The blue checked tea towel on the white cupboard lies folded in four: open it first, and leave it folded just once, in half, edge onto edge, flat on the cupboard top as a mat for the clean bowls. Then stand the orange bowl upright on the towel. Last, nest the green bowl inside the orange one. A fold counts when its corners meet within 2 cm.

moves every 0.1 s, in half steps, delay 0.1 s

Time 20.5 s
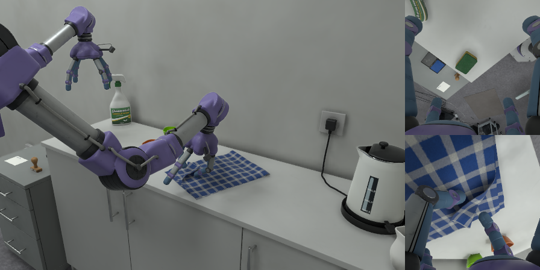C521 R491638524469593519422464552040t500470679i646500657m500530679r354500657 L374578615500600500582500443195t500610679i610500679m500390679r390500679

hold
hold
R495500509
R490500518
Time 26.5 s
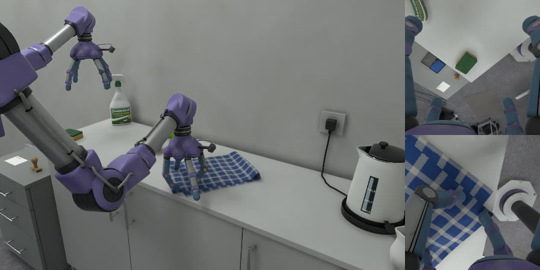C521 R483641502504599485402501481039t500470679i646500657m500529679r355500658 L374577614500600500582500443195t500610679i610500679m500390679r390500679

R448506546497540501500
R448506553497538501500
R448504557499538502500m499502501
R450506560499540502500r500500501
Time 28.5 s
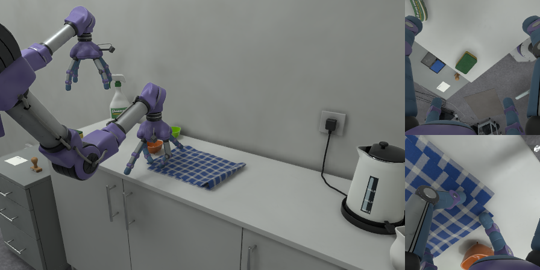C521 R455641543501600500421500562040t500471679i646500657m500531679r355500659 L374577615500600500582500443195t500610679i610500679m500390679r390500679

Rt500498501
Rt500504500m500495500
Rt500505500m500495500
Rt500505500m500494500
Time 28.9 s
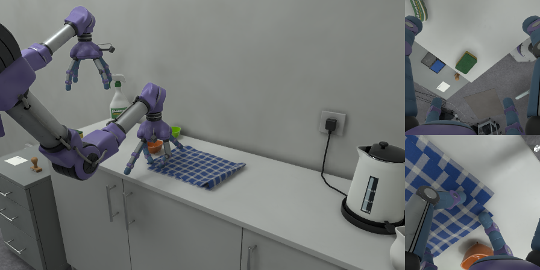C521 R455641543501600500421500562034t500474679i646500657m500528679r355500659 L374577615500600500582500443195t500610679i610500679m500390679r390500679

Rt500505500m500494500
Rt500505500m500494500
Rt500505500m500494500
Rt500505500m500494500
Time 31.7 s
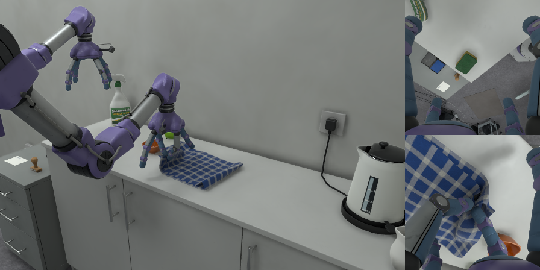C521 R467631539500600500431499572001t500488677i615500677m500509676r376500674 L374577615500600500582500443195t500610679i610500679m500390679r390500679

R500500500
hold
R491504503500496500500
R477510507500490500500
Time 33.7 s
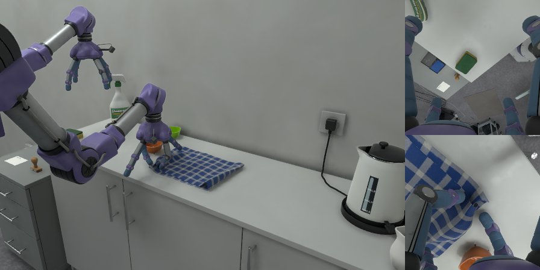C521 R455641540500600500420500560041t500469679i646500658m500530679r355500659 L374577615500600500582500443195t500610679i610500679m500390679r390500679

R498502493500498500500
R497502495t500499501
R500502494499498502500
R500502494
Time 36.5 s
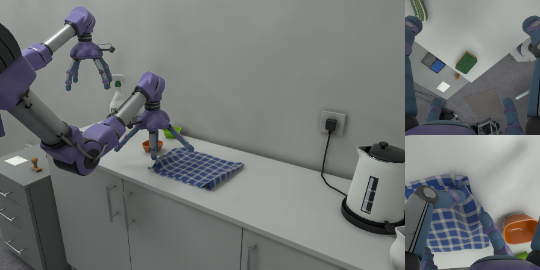C521 R454631545500600500502500600040t500470679i646500658m500530679r356500659 L374577615500600500582500443195t500610679i610500679m500390679r390500679

R497500510500536500500
R497498510500536500500
R499498510500536500500
R500498508500536500500
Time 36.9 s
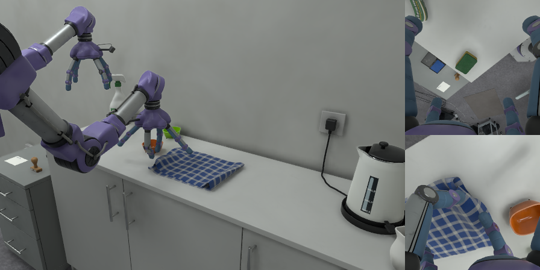C521 R453631547500600500529500596040t500470679i646500658m500530679r356500659 L374577615500600500582500443195t500610679i610500679m500390679r390500679

R500498508500536500500
R500498508500534500500
R500498508500532500500
R498500506500526500500
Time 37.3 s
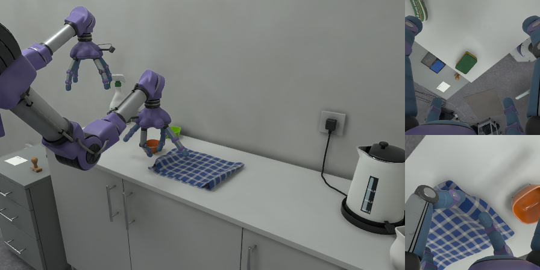C521 R453630549500600500552500586040t500470679i646500658m500530679r356500659 L374577615500600500582500443195t500610679i610500679m500390679r390500679

R499500504
hold
hold
hold
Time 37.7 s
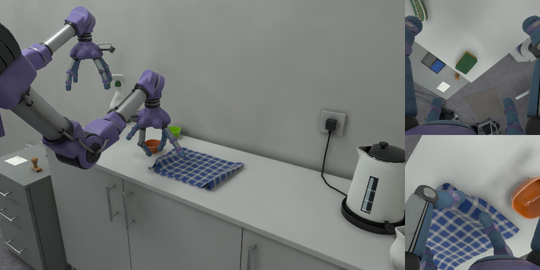C521 R453630549500600500557500582040t500470679i646500658m500530679r356500659 L374577615500600500582500443195t500610679i610500679m500390679r390500679

R507508511500498500500
R516516522500496500500
R523520528500494500500
R522522530500492500500
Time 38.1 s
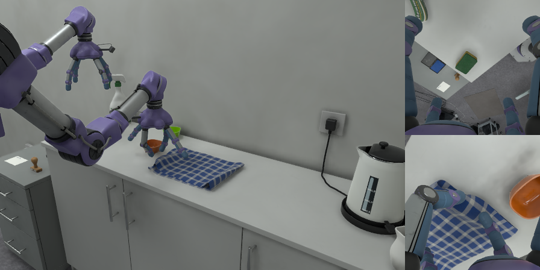C521 R456633553500600499555501584040t500470679i646500658m500530679r356500659 L374577615500600500582500443195t500610679i610500679m500390679r390500679

R520522531503492499500
R516522528503494499500
R506522521
R500522515
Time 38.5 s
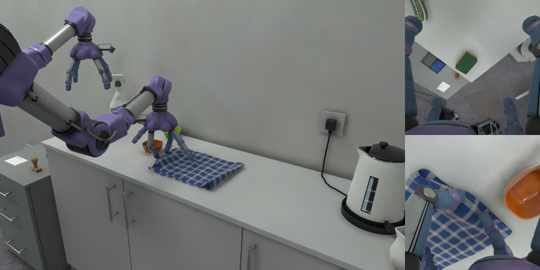C521 R459638559500600500551500586040t500470679i646500658m500530679r356500659 L374577615500600500582500443195t500610679i610500679m500390679r390500679

R493522510
R490518512
R487510515
R485504514
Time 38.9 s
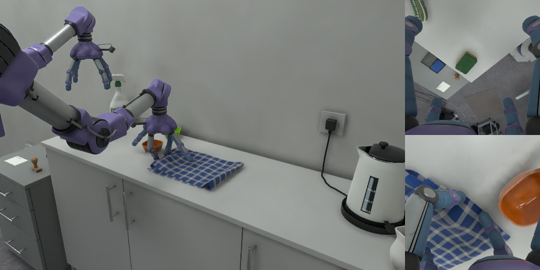C521 R457641562500600500551500586039t500470679i646500658m499529679r356500659 L374577615500600500582500443195t500610679i610500679m500390679r390500679

R489502509
hold
R500502500m501501500
hold
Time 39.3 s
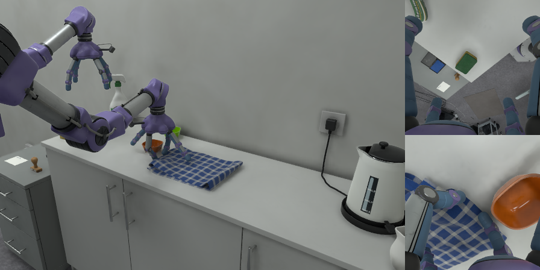C521 R456641562500600500551500586039t500470679i646500658m500529679r356500659 L374577615500600500582500443195t500610679i610500679m500390679r390500679

hold
R503486499m501502501
R502472492500498500500
R498470479500496500500m500501500
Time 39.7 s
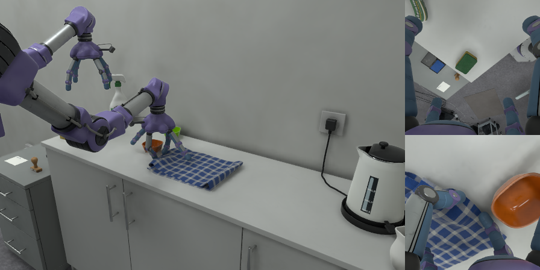C521 R456638562500600500550500586040t500470679i646500658m501530679r356500659 L374578615500600500582500443195t500610679i610500679m500390679r390500679

R493480462500494500500m499499500
R492494460500494500500
R492504464500494500500
R494514479
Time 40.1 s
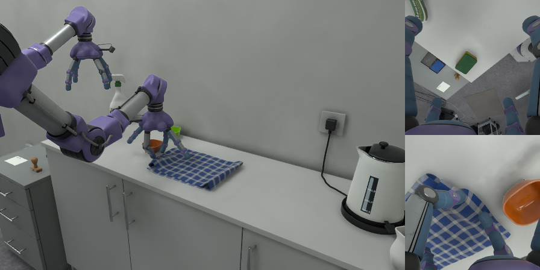C521 R455637554500600501546499589040t500470679i646500658m500530679r356500659 L374577615500600500582500443195t500610679i610500679m500390679r390500679

R494522492
R496526499497500501500
R497526501
R499516502
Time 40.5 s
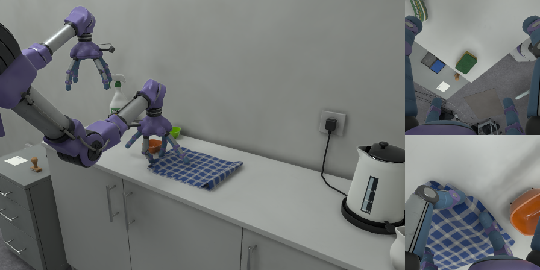C521 R454641553500600500546500589037t500472678i646500658m500528678r356500659 L374577615500600500582500443195t500610679i610500679m500390679r390500679

hold
Rm500502501
Rt500498501m501503501
hold
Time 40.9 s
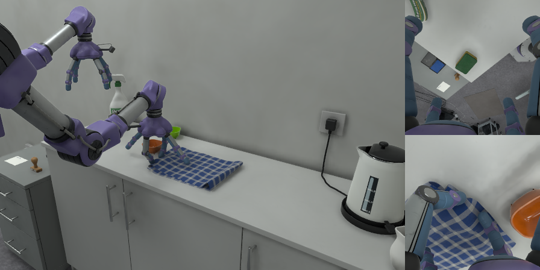C521 R454641554500600500546500589036t500472678i646500658m500528678r356500659 L374577615500600500582500443195t500610679i610500679m500390679r390500679

Rt500503501m501497501
hold
Rt500503501m500496501
Rt500504500m500495500
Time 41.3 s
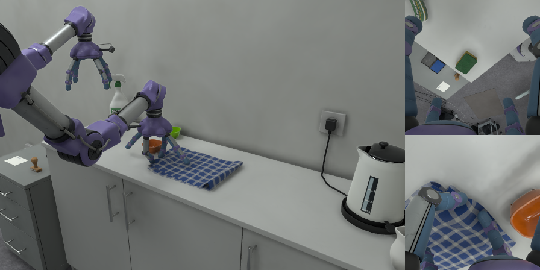C521 R454641554500600500546500589029t500476679i646500658m500524679r356500659 L374577615500600500582500443195t500610679i610500679m500390679r390500679

Rt500504500m500495500
Rt500504500m500495500
Rt500504501m500495500
Rt500504501m500495500
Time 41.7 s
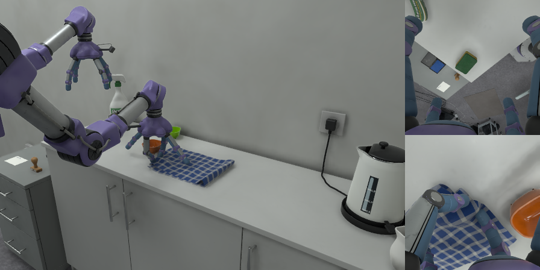C521 R454641554500600500546500589019t500481678i646500658m500519679r356500659 L374577615500600500582500443195t500610679i610500679m500390679r390500679

Rt500504500m500495500
Rt500505500m500495500
Rt500505500m500495500
Rm500495500
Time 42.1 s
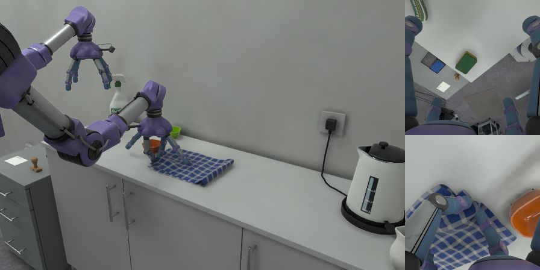C521 R454641554500600500546500589008t500486679i646500658m500514679r356500659 L374577615500600500582500443195t500610679i610500679m500390679r390500679

Rt500505500m500495500
Rt500505500m500494500
Rt500504498m501492496
Rt500515490i495500505m501477485r502500501
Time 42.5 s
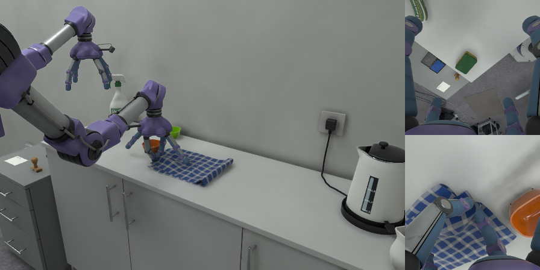C521 R454641554500600500546500589002t500489679i646500658m499511680r356500659 L374577615500600500582500443195t500610679i610500679m500390679r390500679

Rt500525483i492500506m501464473r505500504
Rt500528481i492500506m501460469r508500507
Ri492500506r507500505
Ri492500506r505500504
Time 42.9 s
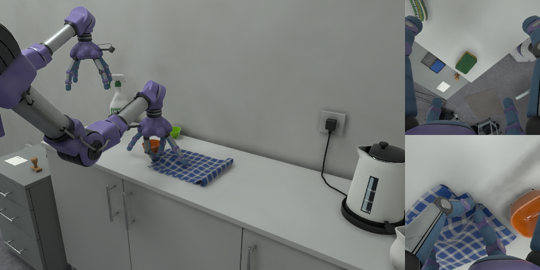C521 R454641554500600500546500589000t500490679i637500664m499510679r365500667 L374577615500600500582500443195t500610679i610500679m500390679r390500679

Ri492500505r505500503
Ri492500505r506500504
Ri492500505
Ri492500505r506500503
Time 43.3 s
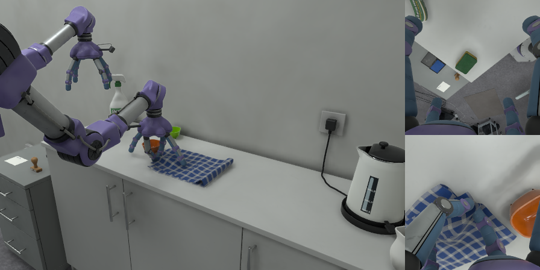C521 R454641554500600500546500589000t500490679i626500672m499510679r372500672 L374577615500600500582500443195t500610679i610500679m500390679r390500679

R503498497i491500505
R508482494i492500504r504500502
R514468494r505500503
R514458494i496500502r506500503
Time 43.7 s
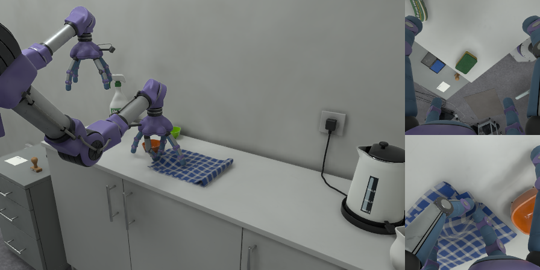C521 R455638553500600500546500589000t500490679i618500676m499510679r377500674 L374577615500600500582500443195t500610679i610500679m500390679r390500679

R512468495i497500501r504500502
R506482500
R502496501r502500500
hold
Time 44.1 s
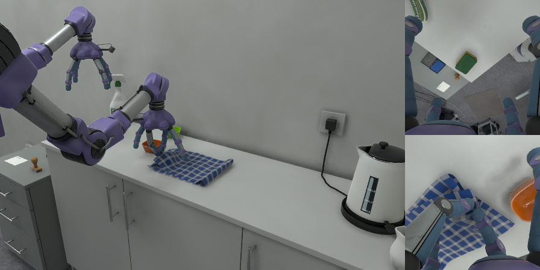C521 R457633552500600500546500589000t500490679i615500677m499510679r382500676 L374577615500600500582500443195t500610679i610500679m500390679r390500679

Rr502500501
Rr501500501
R500498500500498500500
R510492503500490500500
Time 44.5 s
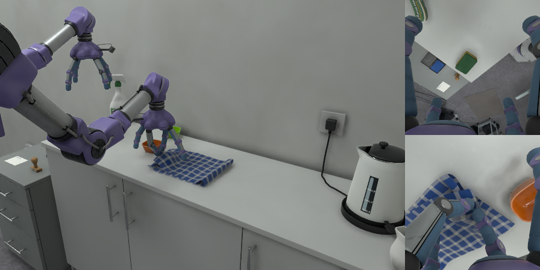C521 R457633552500600500545500589000t500490679i615500677m499510679r384500677 L374577615500600500582500443195t500610679i610500679m500390679r390500679

R520486509500480500500
R530482512500470500500
R534480511500464500500
R540482513500464500500
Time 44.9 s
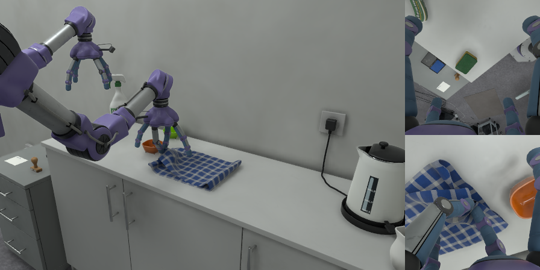C521 R462630554500600500527500596000t500490679i615500677m498510679r384500677 L374577615500600500582500443195t500610679i610500679m500390679r390500679

R542488513501464498500
R546494512501464498500
R546496512502462501500m502461469
R550500514502462501500
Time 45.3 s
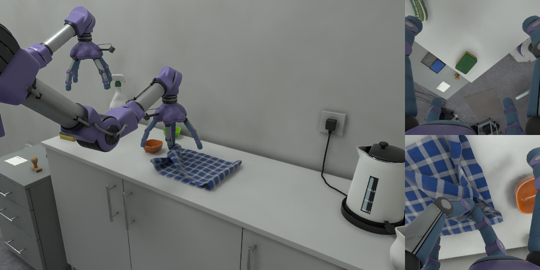C521 R472628557500600500501500600000t500490679i615500677m498510679r384500677 L374577615500600500582500443195t500610679i610500679m500390679r390500679

R548500515500464500500
R546500514501466498500
R541500511503470499500
R523500505503482499500
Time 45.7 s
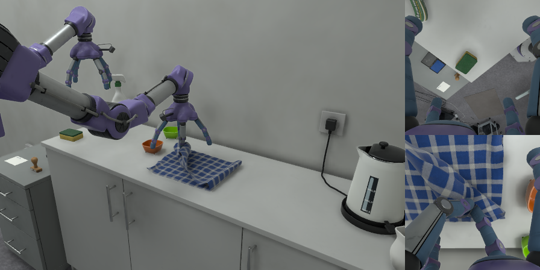C521 R481628560500600500476500597000t500490679i615500677m498510679r384500677 L374577615500600500582500443195t500610679i610500679m500390679r390500679

R510500501
hold
R500500500500500500500
hold
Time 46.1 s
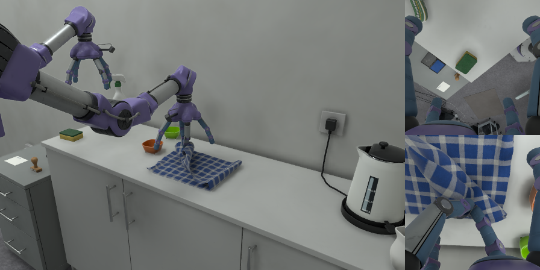C521 R483628560500600500473500596000t500490679i615500677m498510679r384500677 L374577615500600500582500443195t500610679i610500679m500390679r390500679

hold
R503502499
R521502500500494500500
R540502500500488500500
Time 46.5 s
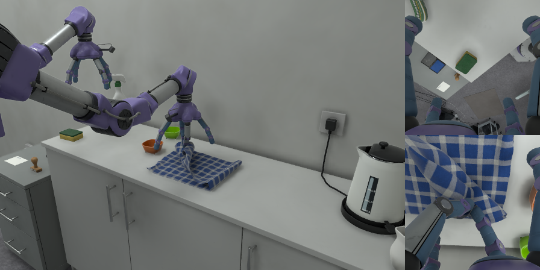C521 R485628560500600500471500596000t500490679i615500677m498510679r384500677 L374577615500600500582500443195t500610679i610500679m500390679r390500679

R559502500500482500500
R566504498500480500500
R569502494501484498500
R565502493503488499500
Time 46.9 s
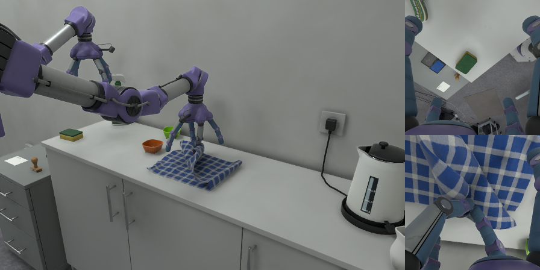C521 R499629559500600500459500591000t500491679i615500677m497510679r384500677 L374577615500600500582500443195t500610679i610500679m500390679r390500679

R571504487506492495500
R576504480508496494500
R566506477506500494500
R552502483506502494500
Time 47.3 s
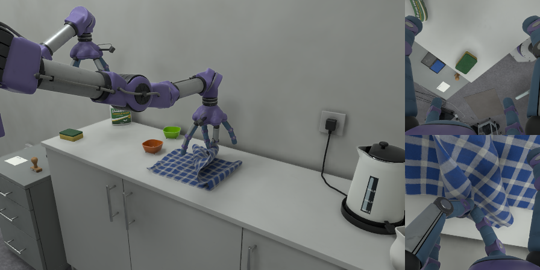C521 R513630555503600504457498590000t500491679i615500677m497510679r384500677 L374577615500600500582500443195t500610679i610500679m500390679r390500679

R526502491
hold
hold
R499500502
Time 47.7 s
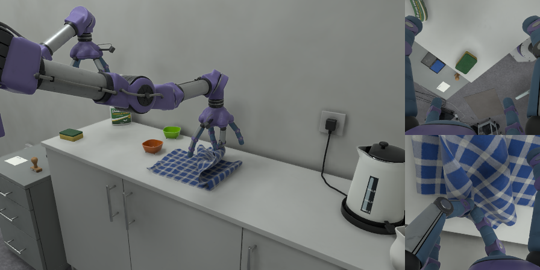C521 R515630555504600505457497590000t500491679i615500677m497510679r384500677 L374577615500600500582500443195t500610679i610500679m500390679r390500679

hold
hold
R515500486500506500500
R534498471499514502500
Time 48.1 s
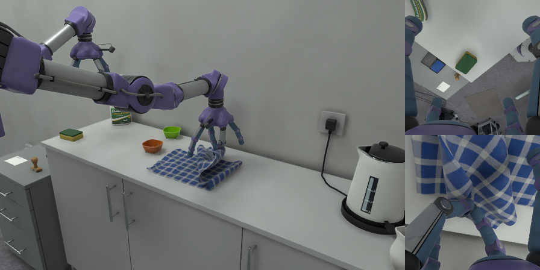C521 R516630554504600505458497591000t500491679i615500677m497510679r384500677 L374578615500600500582500443195t500610679i610500679m500390679r390500679

R555498450499524502500
R567494439499530502500
R575498429500534500500
R579494428502534501500
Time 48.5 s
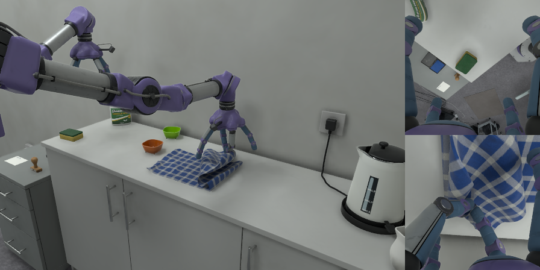C521 R529629542504600504478497597000t500491679i615500677m498510679r384500677 L374577615500600500582500443195t500610679i610500679m500390679r390500679

R578496426502534501500
R575496423502536501500
R569500419500536500500
R565502413500536500500
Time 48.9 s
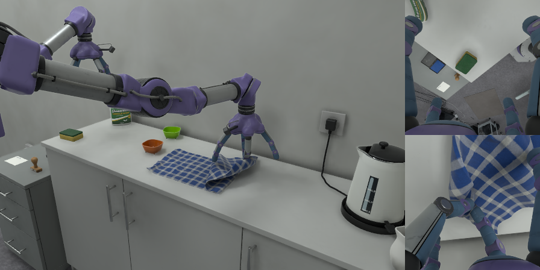C521 R547629524505600504507496600000t500491679i615500677m498510679r384500677 L374577615500600500582500443195t500610679i610500679m500390679r390500679

R561502412499536502500
R560504410499538502500
R560504410500538500500
R558504409501536498500
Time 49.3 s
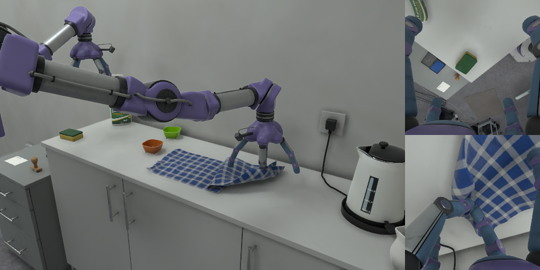C521 R558630507505600503531496595000t500491679i615500677m498510679r384500677 L374578615500600500582500443195t500610679i610500679m500390679r390500679

R558504409503534499500
R558506409503534497500
R558508409503532497500
R555506410504532495500
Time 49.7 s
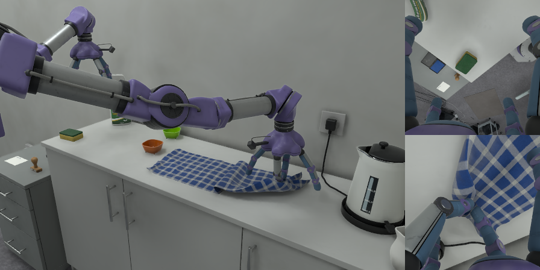C521 R572631486507600504555493583000t500491679i615500677m498510679r384500677 L374577615500600500582500443195t500610679i610500679m500390679r390500679

R555506412504532493500
R552508416505530491500
R542506432504524493500
R532504451502516494500
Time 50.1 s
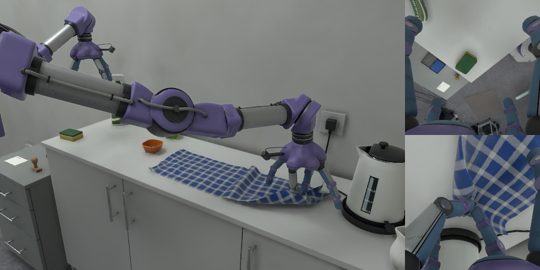C521 R582632470513599505570487570000t500491679i615500677m498510679r384500677 L374577615500600500582500443195t500610679i610500679m500390679r390500679

R516502476501508496500
R506500494
hold
hold
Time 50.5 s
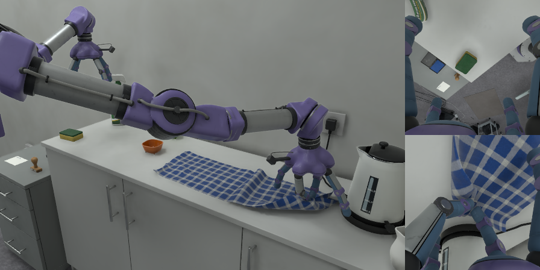C521 R583632468514599505571486569000t500491679i615500677m498510679r384500677 L374578615500600500582500443195t500610679i610500679m500390679r390500679

hold
hold
R499500497
R497500484499500504500
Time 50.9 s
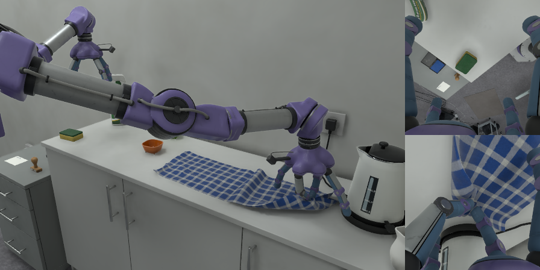C521 R583632468514599505571486569000t500491679i615500677m498510679r384500677 L374578615500600500582500443195t500610679i610500679m500390679r390500679

R496502467498500508500
R494502452497502510500
R495502442495500509500
R498504439496500507500
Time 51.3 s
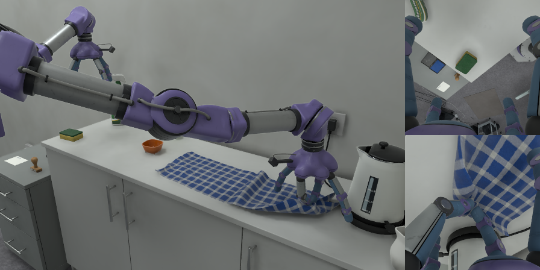C521 R582633457508600502572493569000t500491679i615500677m498510679r384500677 L374577615500600500582500443195t500610679i610500679m500390679r390500679

R502506442
R504504447499500504500
R507504458
R505502478
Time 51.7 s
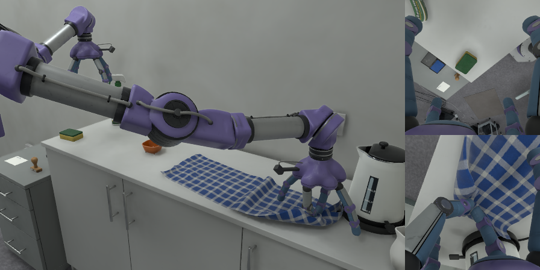C521 R583634447506600502572495569000t500491679i615500677m498510679r384500677 L374577615500600500582500443195t500610679i610500679m500390679r390500679

hold
hold
hold
R494500513
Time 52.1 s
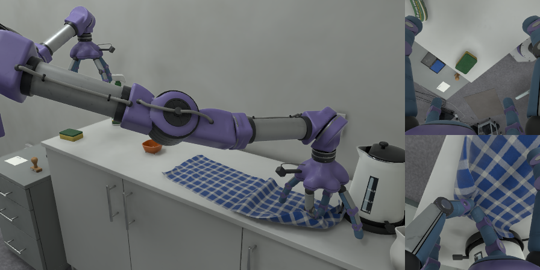C521 R583634447506600502572495569000t500491679i615500677m498510679r384500677 L374577615500600500582500443195t500610679i610500679m500390679r390500679

R490498526499500502500
R486498538
R486498544499500502500
R486498546
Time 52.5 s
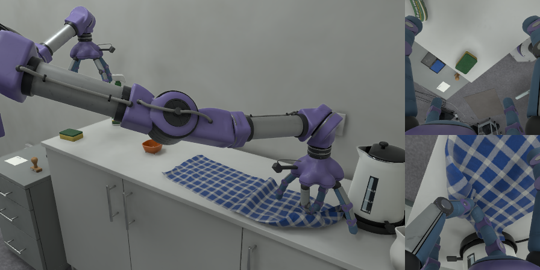C521 R580633455505600501572496569000t500490679i615500677m498510679r384500677 L374577615500600500582500443195t500610679i610500679m500390679r390500679

R489498547500500500500
R492500546501500498500
R494500544501500496500
R495500542503500497500
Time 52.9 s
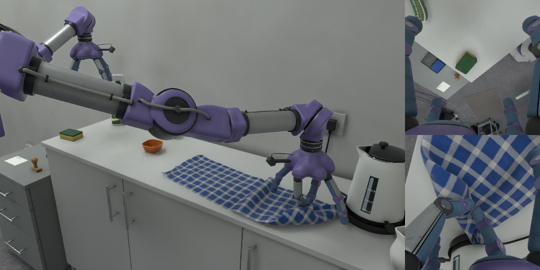C521 R578633463506600502572495569000t500490679i615500677m498510679r384500677 L374577615500600500582500443195t500610679i610500679m500390679r390500679

R497500535503500497500
R500500521
hold
hold
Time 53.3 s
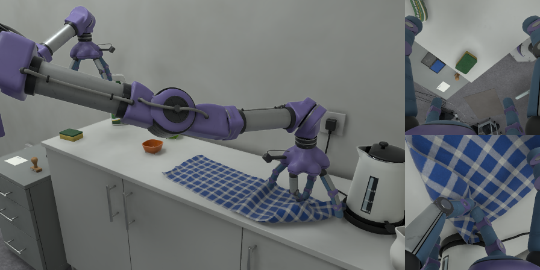C521 R578633468507600503572493569000t500491679i615500677m498510679r384500677 L374577615500600500582500443195t500610679i610500679m500390679r390500679

hold
Rt500524483i503500499m502465473r497500498
Rt500510491i514500493m502483486r486500492
Rt500494498i520500489m502504497r480500489
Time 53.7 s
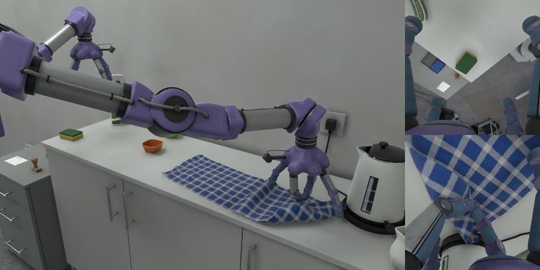C521 R578633468508600503572493569000t500490678i623500674m498509678r377500673 L374577615500600500582500443195t500610679i610500679m500390679r390500679

Rt500488500i522500487m502512500r478500487
Rt500487502i518500487m502514502r483500488
Rt500490502i513500490r492500493
Rt500497501i507500494m500505501r495500496
